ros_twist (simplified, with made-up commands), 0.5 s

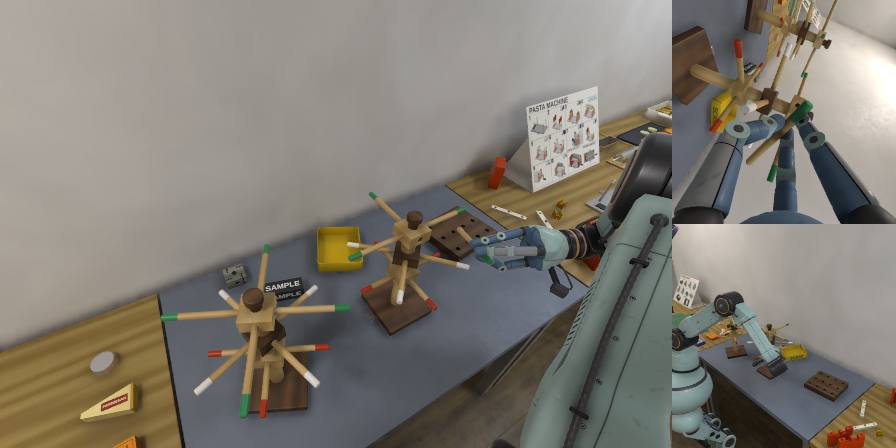R 285 -302 254, 47 87 -16, 22 7 97, 16, tips 0 -8 146, 12 17 156, -15 13 156. Base. Head -29 42. Camera 46 170 730, 65 -35 -67, -48 -88 0

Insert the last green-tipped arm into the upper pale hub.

twist: {linear: {x: -0.083, y: 0.099, z: 0.016}, angular: {x: -0.44, y: -0.21, z: 0.49}}
gripper: {position: 0.001}
thumb: {thumb_x: 0.000, thumb_y: 0.000, thumb_z: 0.000}
index: {index_x: 0.000, index_y: 0.000, index_z: 0.000}
middle: {middle_x: 0.000, middle_y: 0.000, middle_z: 0.000}
cmd_vel: {linear: {x: 0.000, y: 0.000}, angular: {z: 0.000}}
head: {pan: 0.00, tilt: 0.00}
